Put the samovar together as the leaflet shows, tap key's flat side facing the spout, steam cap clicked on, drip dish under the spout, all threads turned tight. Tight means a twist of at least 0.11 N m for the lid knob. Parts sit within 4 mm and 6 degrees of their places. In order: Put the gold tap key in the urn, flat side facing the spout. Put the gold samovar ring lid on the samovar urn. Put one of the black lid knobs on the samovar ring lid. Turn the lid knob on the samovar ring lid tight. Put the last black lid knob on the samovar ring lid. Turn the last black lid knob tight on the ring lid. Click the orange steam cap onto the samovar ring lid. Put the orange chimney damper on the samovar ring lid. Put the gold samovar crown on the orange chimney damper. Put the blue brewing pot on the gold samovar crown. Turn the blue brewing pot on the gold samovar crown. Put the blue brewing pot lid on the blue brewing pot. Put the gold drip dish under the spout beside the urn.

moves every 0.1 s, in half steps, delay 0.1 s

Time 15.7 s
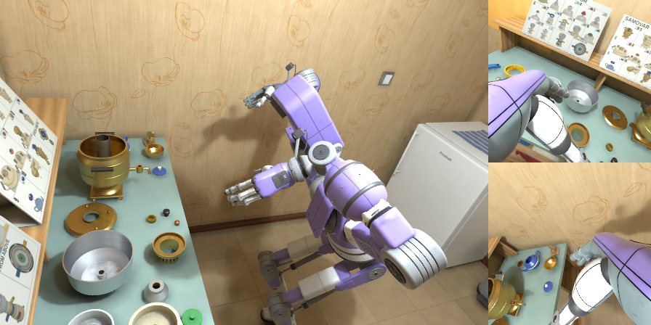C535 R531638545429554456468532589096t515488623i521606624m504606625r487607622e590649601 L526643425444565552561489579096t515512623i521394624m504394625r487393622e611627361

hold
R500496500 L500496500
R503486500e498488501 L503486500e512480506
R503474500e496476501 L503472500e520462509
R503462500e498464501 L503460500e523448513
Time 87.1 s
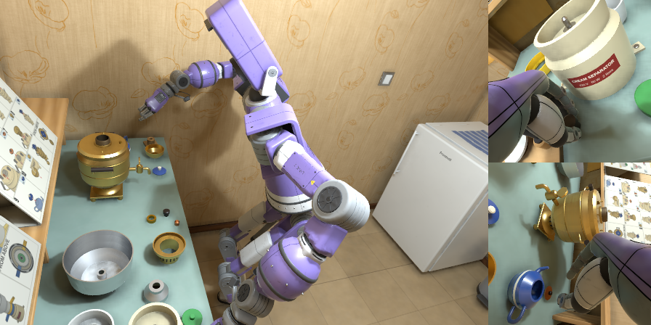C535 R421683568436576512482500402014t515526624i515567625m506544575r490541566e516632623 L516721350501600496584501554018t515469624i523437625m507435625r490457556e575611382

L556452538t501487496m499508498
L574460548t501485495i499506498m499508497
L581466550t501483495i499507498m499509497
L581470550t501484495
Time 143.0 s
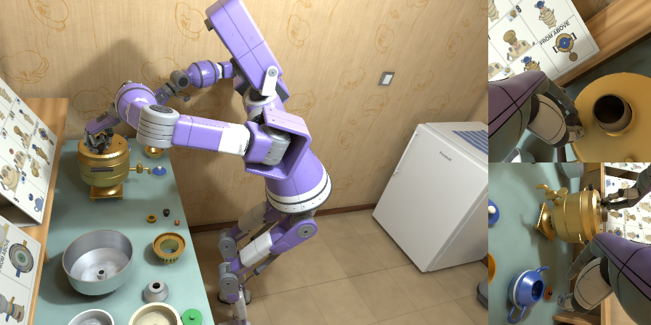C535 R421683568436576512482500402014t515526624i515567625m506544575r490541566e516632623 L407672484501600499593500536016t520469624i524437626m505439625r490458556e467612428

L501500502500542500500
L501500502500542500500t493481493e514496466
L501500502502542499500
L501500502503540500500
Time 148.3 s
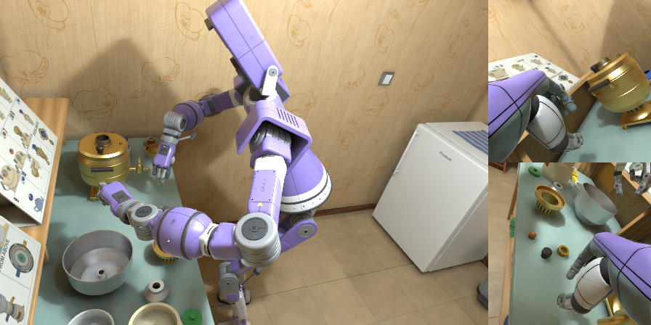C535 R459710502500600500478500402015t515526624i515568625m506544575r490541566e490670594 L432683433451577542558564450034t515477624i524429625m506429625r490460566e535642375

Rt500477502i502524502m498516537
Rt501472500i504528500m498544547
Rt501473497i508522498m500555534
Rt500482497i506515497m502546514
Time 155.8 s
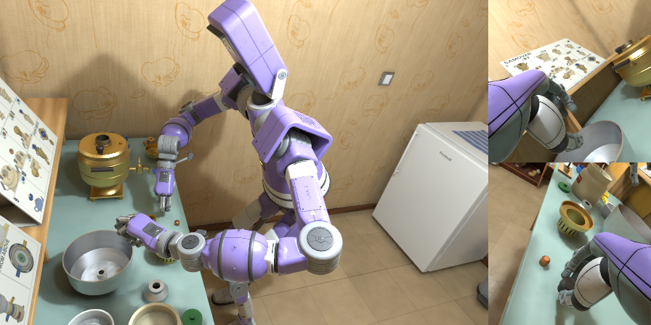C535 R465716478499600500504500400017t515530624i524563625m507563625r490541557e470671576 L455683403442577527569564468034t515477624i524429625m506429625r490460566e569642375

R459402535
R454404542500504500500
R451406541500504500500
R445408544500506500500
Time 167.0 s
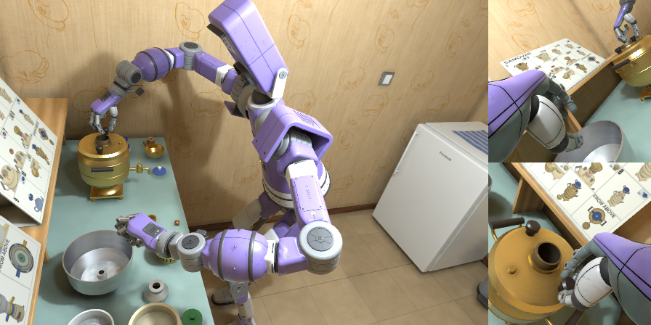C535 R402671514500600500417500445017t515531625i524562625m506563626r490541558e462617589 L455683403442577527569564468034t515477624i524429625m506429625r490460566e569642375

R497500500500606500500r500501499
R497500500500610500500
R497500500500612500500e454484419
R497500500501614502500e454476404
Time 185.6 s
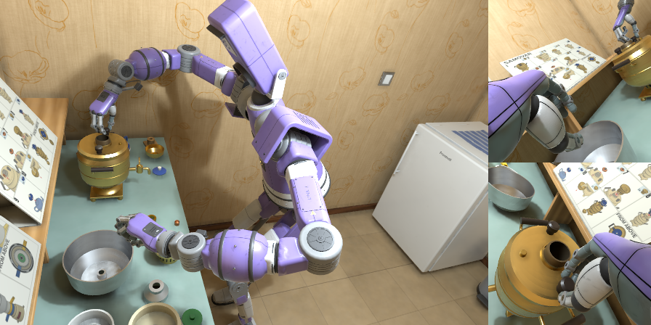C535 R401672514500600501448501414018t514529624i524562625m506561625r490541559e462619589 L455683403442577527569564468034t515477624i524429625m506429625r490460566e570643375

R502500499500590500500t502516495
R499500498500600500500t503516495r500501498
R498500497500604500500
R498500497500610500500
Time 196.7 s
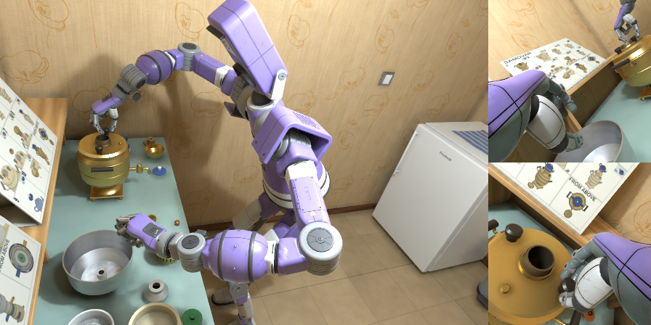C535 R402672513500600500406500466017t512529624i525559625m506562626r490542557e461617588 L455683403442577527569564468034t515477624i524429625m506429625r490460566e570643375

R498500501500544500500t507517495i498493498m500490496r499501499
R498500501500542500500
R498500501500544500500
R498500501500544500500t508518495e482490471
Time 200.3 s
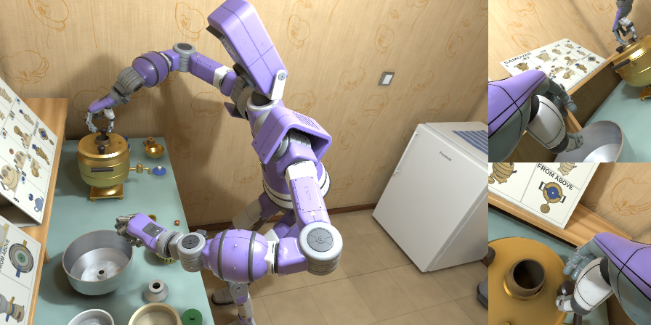C535 R398672513500600500401500488033t515523624i523571625m506571625r490540566e458617583 L455683403442577527569564468034t515477624i524429625m506429625r490460566e570643375

hold
R501482502i500501500
R507462499500498500500t500506499i500499500m500498500r500500499
R521454488500492500500t501510498i500496500m500496499r500500497e505478503
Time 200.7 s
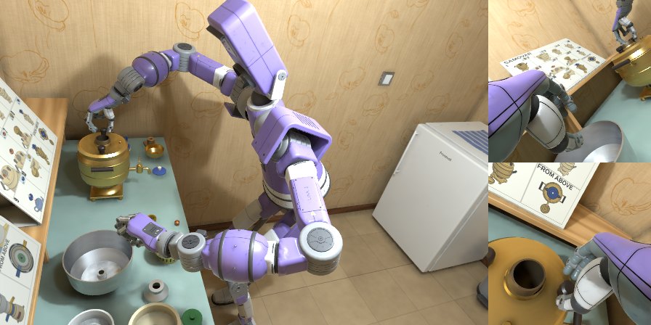C535 R398669513500600500401500488032t515524625i523572625m506571625r490540566e458616584 L455683403442577527569564468034t515477624i524429625m506429625r490460566e570643375

R540462473500486500500t501512497i500494499m500494498e504478499
R563472454500478500500t500495500i500499500m500500501r500500501e503484500
R583488444502472499500m500502501e499490496
R592498439500466500500t499491502
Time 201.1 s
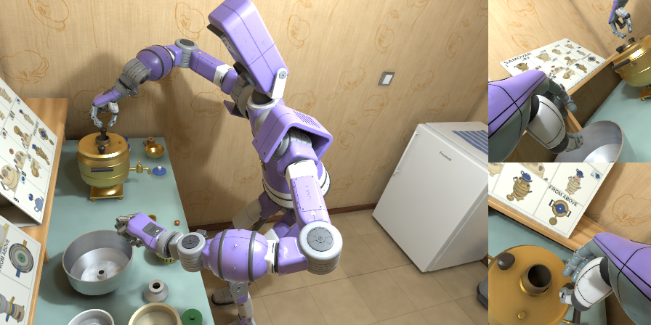C535 R408663506500600500403500476022t515531623i523568625m506568625r490540565e459613584 L455683403442577527569564468034t515477624i524429625m506429625r490460566e570643375

R592516439499464498500
R589534442499462498500
R584548445499462498500
R581558451499464498500e486518483
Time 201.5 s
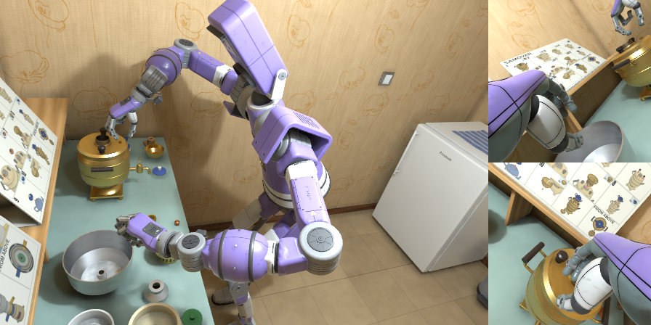C535 R427667494500600500412500452030t515524624i523569625m506570625r490540566e457615581 L455683403442577527569564468034t515477624i524429625m506429625r490460566e570643375

R578566453499464498500e484520477
R573570454499466498500e481528469
R572574455499468498500e478536466
R570576457500468500500e477542462
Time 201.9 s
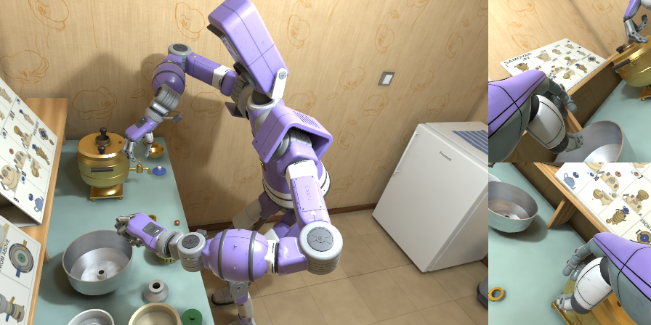C535 R443680484500600500427500432030t515524624i523569625m506570625r490540566e453620575 L455683403442577527569564468034t515477624i524429625m506429625r490460566e570643375

R569576458500466500500e479544455
R568578461500466500500e482548455
R565582463500466500500e485552456
R565584466500464500500e489556458
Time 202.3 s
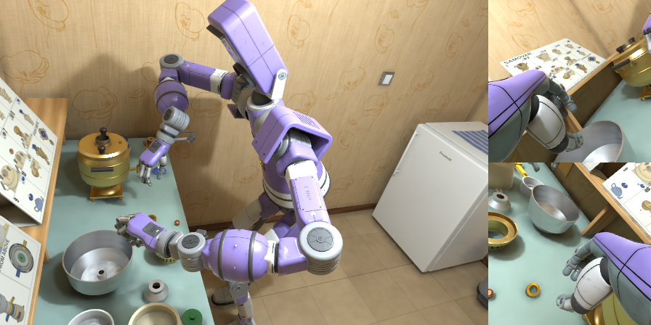C535 R457697476500600500445500416030t515524624i523569625m506570625r490540566e449630566 L455683403442577527569564468034t515477624i524429625m506429625r490460566e570643375

R563588470500464500500e494558457
R557582475500466500500
R554578478500466500500
R542560485497472500500
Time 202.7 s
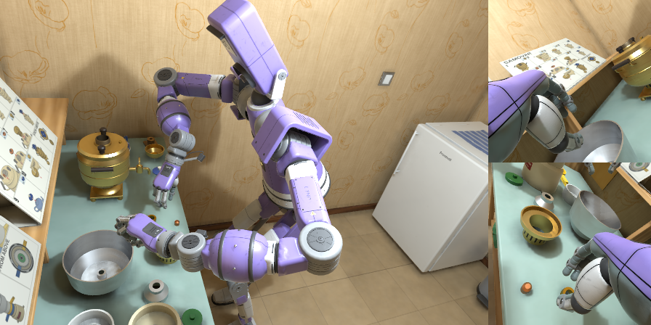C535 R470714470500600501468501405030t515524624i523569625m506570625r490540566e448641557 L455683403442577527569564468034t515477624i524429625m506429625r490460566e570643375

R528540490497482500500
R513520494500492500500
hold
hold
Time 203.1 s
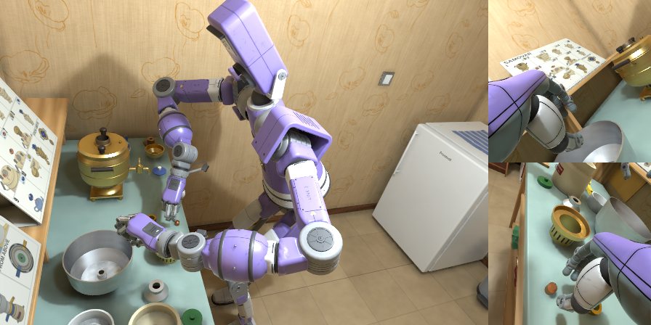C535 R475721468500600500479500402030t515524624i523569625m506570625r490540566e448645555 L455683403442577527569564468034t515477624i524429625m506429625r490460566e570643375

hold
R510514497499500498500
R519530495497500500500
R517538496e508532491
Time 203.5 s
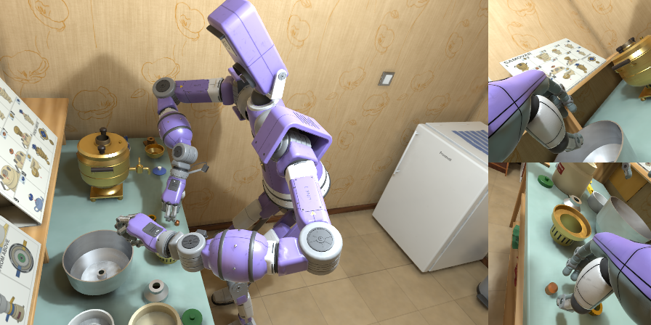C535 R476723467500600500479500402030t515524624i523569625m506570625r490540566e449648554 L455683403442577527569564468034t515477624i524429625m506429625r490460566e570643375

R507532499
R500520500
R500508500
hold
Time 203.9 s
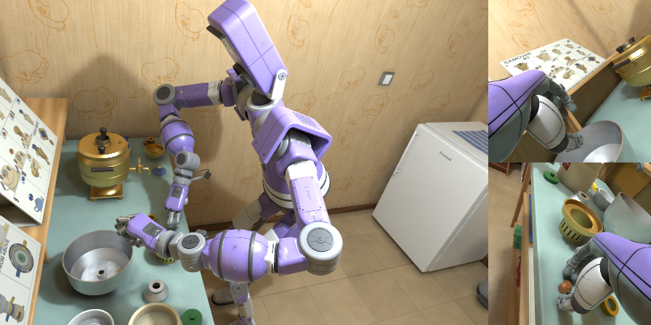C535 R477729467500600499479499402030t515524624i523569625m506570625r490540566e450651553 L455683403442577527569564468034t515477624i524429625m506429625r490460566e570643375

hold
Rt500506500i500496500m500495500
hold
Ri500496500m500495500
Rt500505500i500496500m500495500
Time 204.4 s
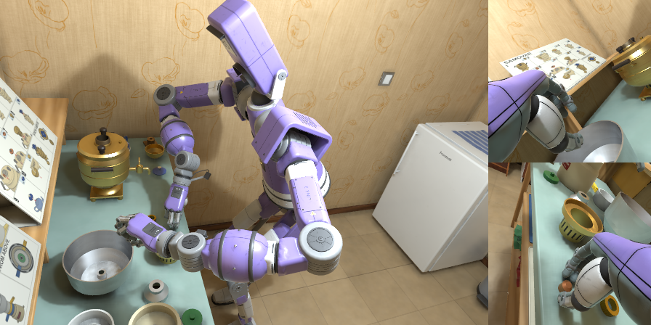C535 R478729467500600499479499402020t515530624i523565625m506565625r490540566e450651553 L455683403442577527569564468034t515477624i524429625m506429625r490460566e570643375

Rt500504500i500496500m500495500
Rt500504500i500496500m500495500
Rt500505500i500496500m500495500
Rt500500499i500495500m500500499
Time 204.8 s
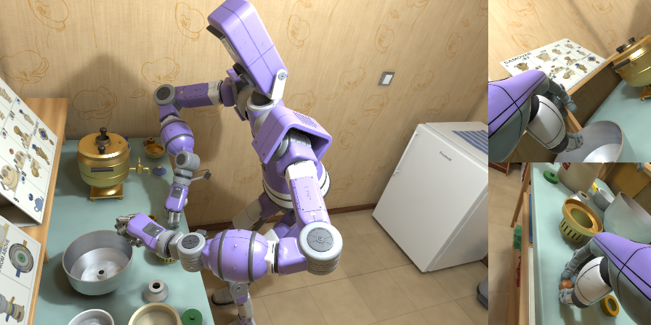C535 R478729467500600499479499402013t515533625i524561625m506560626r490540566e450651553 L455683403442577527569564468034t515477624i524429625m506429625r490460566e570643375

Rt500502499i500499500m500498499
Rt501510497i500497499m500495498r500500499
Rt502516495i499496498m499492497r500500497
Rt501516495i499494498
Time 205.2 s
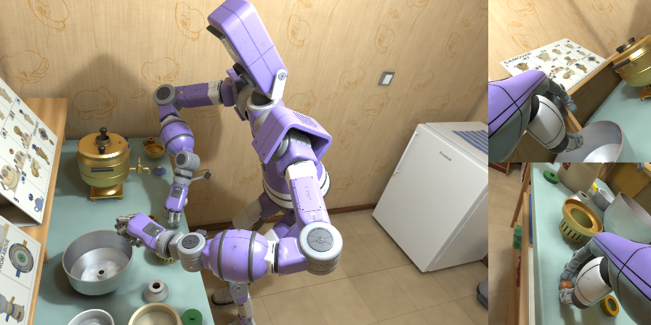C535 R478729467500600499479499402011t515534624i524560625m506560625r490540565e450651553 L455683403442577527569564468034t515477624i524429625m506429625r490460566e570643375

Rr500500497
Rm500492497r500500497
hold
Rr500500497
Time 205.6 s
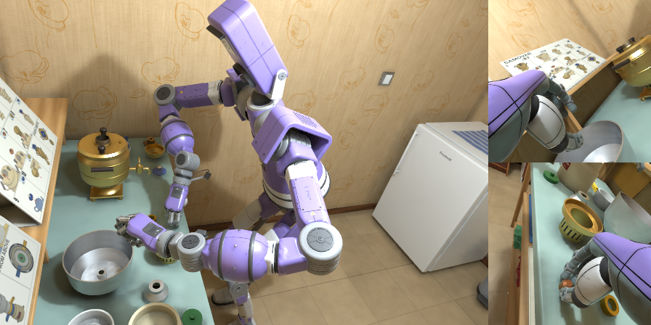C535 R478729467500600499479499402010t515535624i524560625m506560626r490540561e450651553 L455683403442577527569564468034t515477624i524429625m506429625r490460566e570643375

hold
R500488500r500501497
R500464500502500499500
R489438506
R472424517r500501499
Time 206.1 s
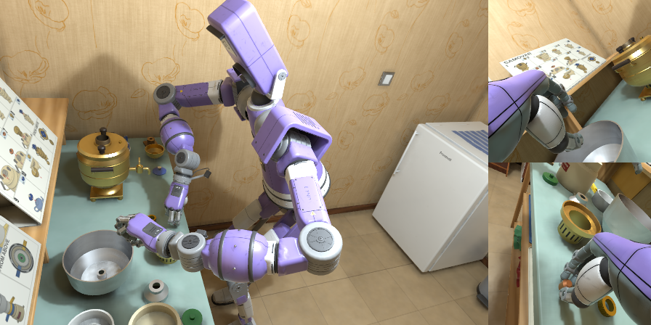C535 R478726467500600500479500402010t515535624i524560625m506560626r490541558e449649553 L455683403442577527569564468034t515477624i524429625m506429625r490460566e570643375

R453416527i499493497r500501499e491412543
R437418537500502500500t501516495i498492497m500491496r500501499e498402552
R428418542t501518494i498491497m499490496r500501499e509402562
R428422545502502499500t502520493m499490495e519410562
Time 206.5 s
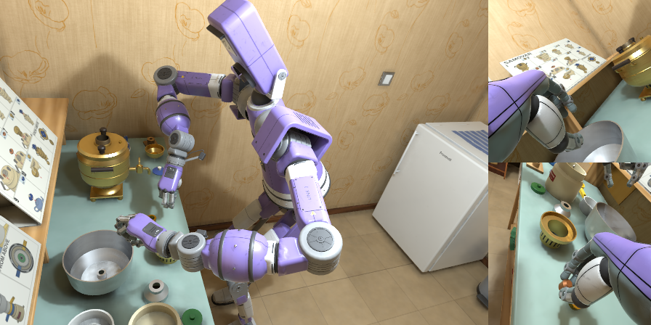C535 R467707474500600500478500402010t515535624i524559625m507559626r490542556e448628565 L455683403442577527569564468034t515477624i524429625m506429625r490460566e570643375

R428422545502504499500e526414561
R427422546e531420555
R425424547500504500500e536440555 Le500502500
R425424547500504500500t501517494m500491496e539462558
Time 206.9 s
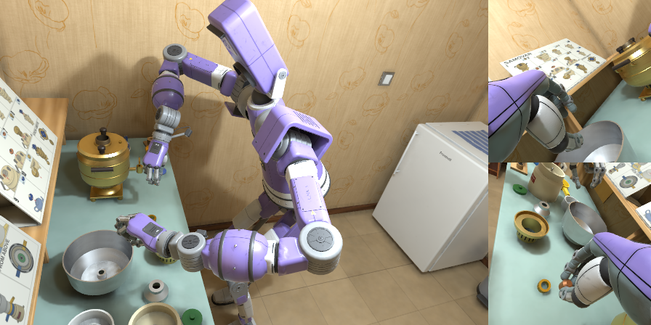C535 R452691483500600500476500403009t515535624i524560625m506559625r490543556e455613578 L455683403442577527569564468034t515477624i524429625m506429625r490460566e570643375

R427424546t501519493e536478551
R427426546503502500500
R421424548
R421432548502498499500m500490495
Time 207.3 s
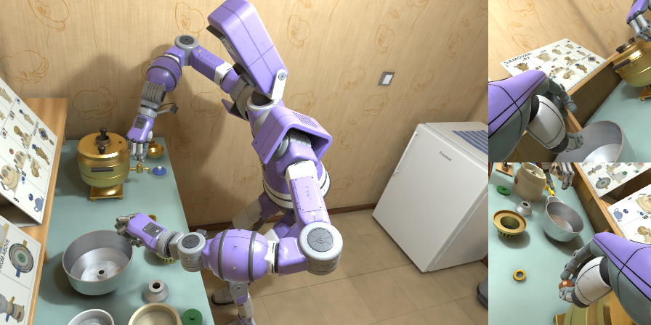C535 R436675493500600500474500403009t515535624i524560625m506559625r490543556e461609587 L455683403442577527569564468034t515477624i524429625m506429625r490460566e570643375

R418442548502494499500t501517494m500491496
R421458545500492500500t501519493m500490495
R438482534500494500500
R470516517
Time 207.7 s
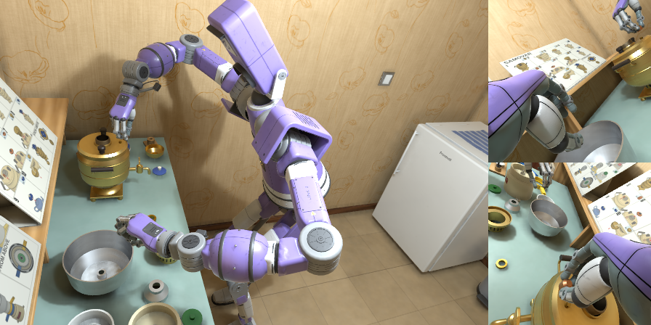C535 R420664502501600499478499403009t515535624i524560625m506559625r490543556e462611588 L455683403442577527569564468034t515477624i524429625m506429625r490460566e570643375

R491528505e498500497
Re498500497
R502502499501500502500
hold
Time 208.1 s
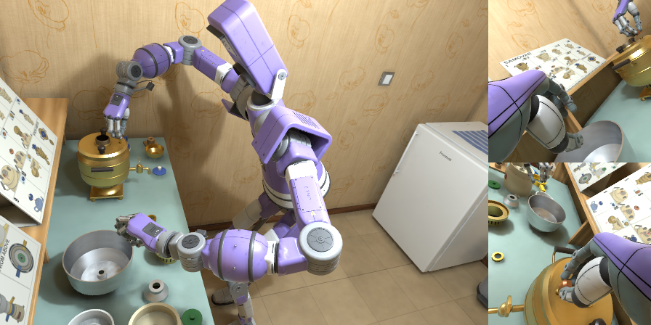C535 R418668503501600500478500402009t515535624i524560625m506559625r490543556e462611588 L455683403442577527569564468034t515477624i524429625m506429625r490460566e570643375

R500500500
R498502501
R498506501
R500510503
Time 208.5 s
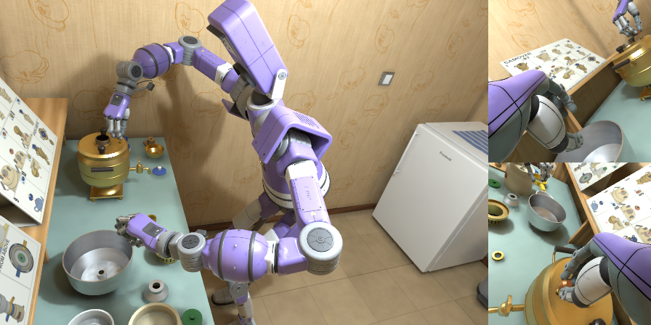C535 R418668503500600500478500402009t515535624i524560625m506559625r490543556e462611588 L455683403442577527569564468034t515477624i524429625m506429625r490460566e570643375

R500512503498498501500
R498512501
R500510500500500500500
R500510500
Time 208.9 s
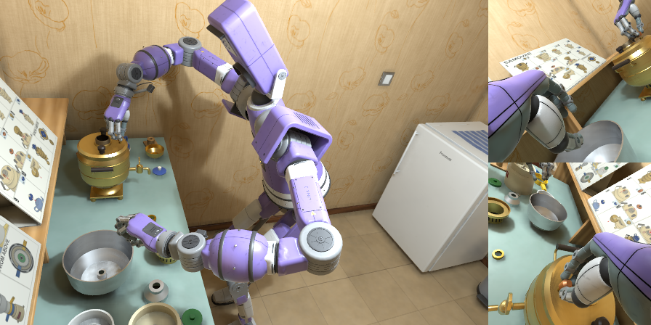C535 R417670504500600500479500402009t515535624i524560625m506559625r490543556e462613588 L455683403442577527569564468034t515477624i524429625m506429625r490460566e570643375

R500512500
R500512500
R500512500
R500508500
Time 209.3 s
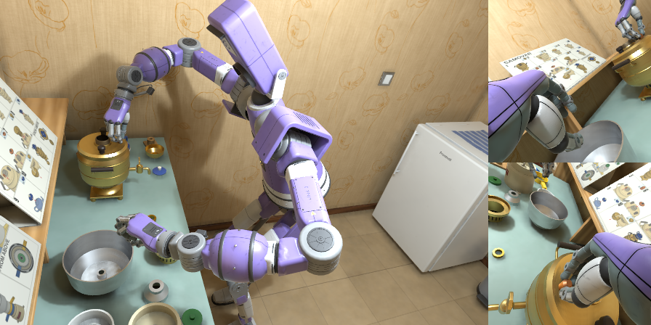C535 R418673504500600500479500402009t515535624i524560625m506559625r490543556e462613588 L455683403442577527569564468034t515477624i524429625m506429625r490460566e570643375

R500500500
hold
hold
hold
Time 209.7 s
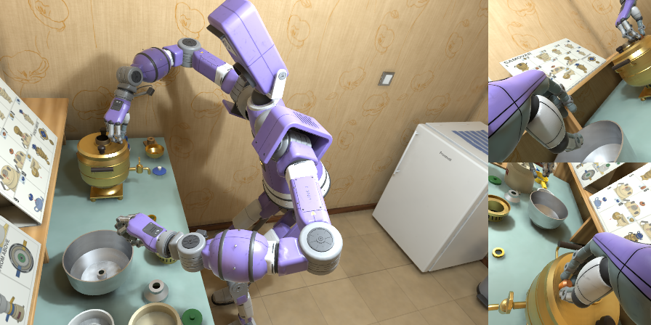C535 R417673504500600500479500402009t515535624i524559625m506559625r490543556e462613588 L455683403442577527569564468034t515477624i524429625m506429625r490460566e570643375

hold
hold
Rt501516495m500492497
R500502500
R500504500t501517494
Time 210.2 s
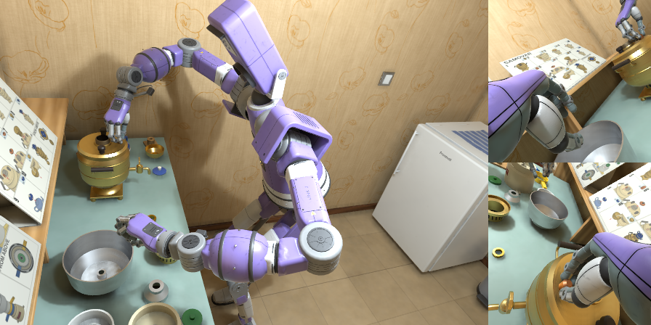C535 R418673504500600500479500402010t515535624i524559625m507559625r490543556e462613588 L455683403442577527569564468034t515477624i524429625m506429625r490460566e570643375

R500508500
R500510500t501520493i498491497m499490496
R500512500t502522491i498490496m499489495
R500512500t502525490i498488495m499488494
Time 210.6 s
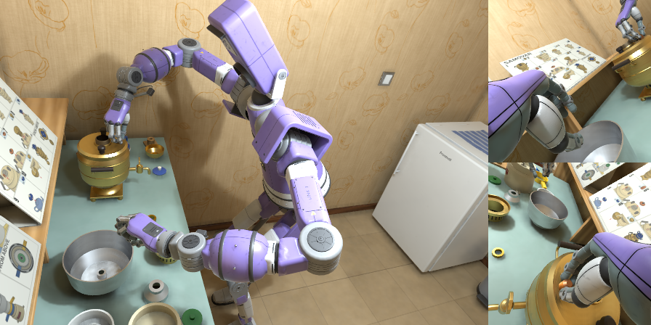C535 R418673504500600500479500402009t515535624i523559625m507559625r490543556e461614588 L455683403442577527569564468034t515477624i524429625m506429625r490460566e570643375

R500514500
R498516501i498489496m499488495
R498518501i498490496m499489495
hold
R498520501
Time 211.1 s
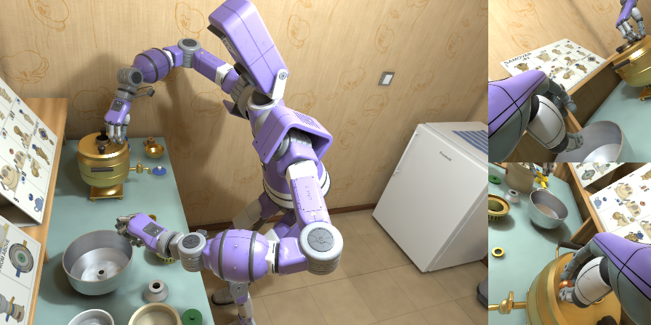C535 R418673504499600499479499402009t515535624i524558624m506559625r490543556e461614588 L455683403442577527569564468034t515477624i524429625m506429625r490460566e570643375

hold
Rt503526489m499488495
hold
Rt503522491i498492497m499490496
R498516501t501509497i499497499m500496498
R498512501t500499500i500500499m501501500
R500510500t500499500i500501500m501502500
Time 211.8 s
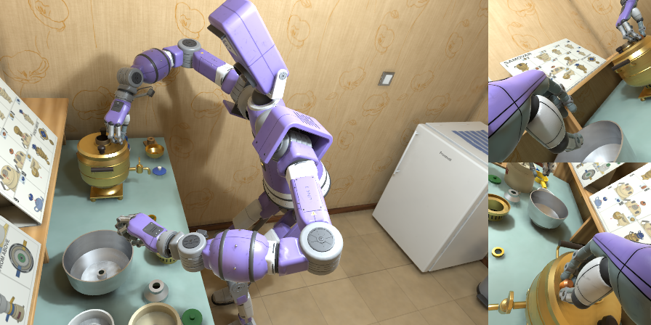C535 R418674504500600500479500402010t515534624i524559624m506559624r490543556e461614588 L455683403442577527569564468034t515477624i524429625m506429625r490460566e570643375

R500508500t500498500i500501500m500502500
R500504500t500498500i500502500m500502500
R498502501t500494500i500504500m500504500
R498498501t500491501i500509501m500508501r500498505
R500496500t500490501m500506501r500499505
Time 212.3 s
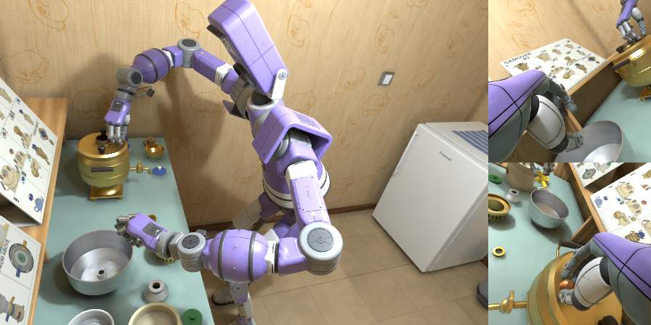C535 R417674504500600500479500402017t515531624i524563624m506563624r490543556e461614588 L455683403442577527569564468034t515477624i524429625m506429625r490460566e570643375

Ri500504501r500499505
R500498500t500499500r500499505
Rt500502500i500499500r500499505
Rt500503500
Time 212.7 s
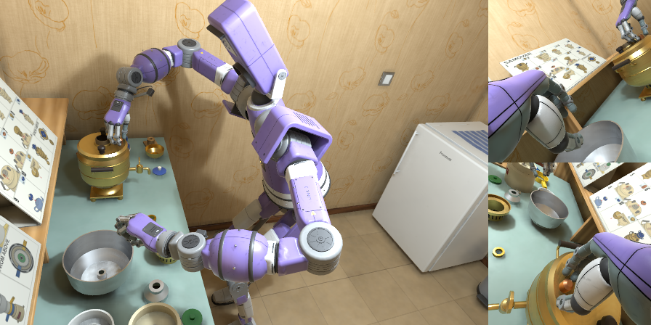C535 R418673504500600500479500402030t515523624i524568625m506568625r490541563e461614588 L455683403442577527569564468034t515477624i524429625m506429625r490460566e570643375

R500498500
R500484500
R500466500
R500460500
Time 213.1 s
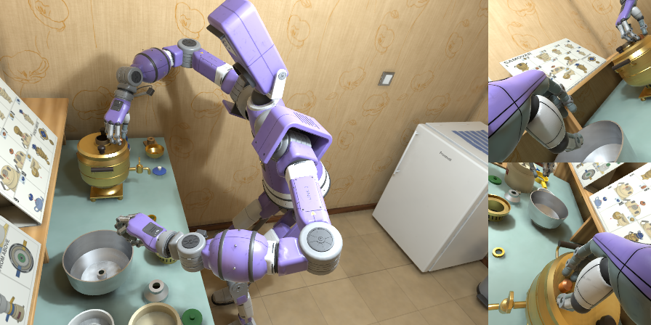C535 R417671504500600500479500402027t515526624i524568625m506568625r490540566e462613588 L455683403442577527569564468034t515477624i524429625m506429625r490460566e570643375

R500468500
R500480500
R500492500
hold
